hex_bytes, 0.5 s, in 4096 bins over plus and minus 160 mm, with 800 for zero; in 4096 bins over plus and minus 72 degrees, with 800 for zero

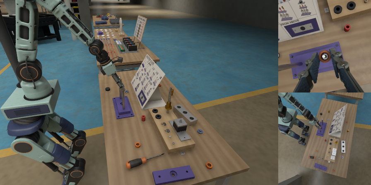R -108 488 853, 41 90 11, 26 0 -97, 27. Base. Camera 699, 0 53 85, 100 0 0

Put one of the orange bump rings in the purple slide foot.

627809BE67FC7FD801E34800800800
